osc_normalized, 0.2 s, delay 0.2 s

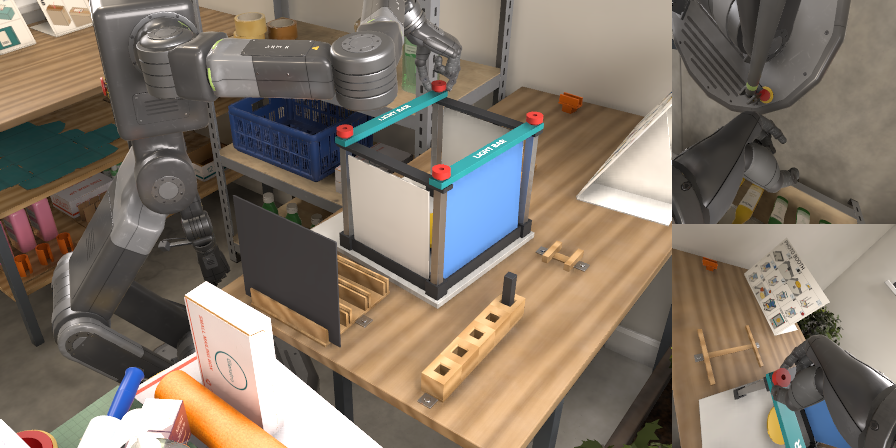R 521 -175 1069, 0 0 -100, 94 -33 0, 13, tips 15 28 124, 15 67 126, 6 45 63, -10 42 57, -22 42 51. L 55 309 388, 14 72 -68, -8 69 72, 27, tips 15 -17 124, 15 -76 126, 7 -44 74, -10 -40 66, -21 -39 59. Base. Camera -68 -1364 1629, 24 79 -56, 95 -32 -5

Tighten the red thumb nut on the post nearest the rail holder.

[0.002, -0.001, -0.002, -0.007, 0.001, 0.366, 0.65, 0.001, -0.018, 0.001, 0.000, 0.007, 0.000, 0.000, 0.000, 0.000, 0.000, 0.000, 0.000, 0.000, 0.000, 0.000, 0.001, 0.002, -0.002, 0.000, 0.000, 0.000, 0.44, 0.000, 0.000, 0.000, 0.000, 0.000, 0.000, 0.000, 0.000, 0.000, 0.000, 0.000, 0.000, 0.000, 0.000, 0.000, 0.000, 0.000, 0.000]
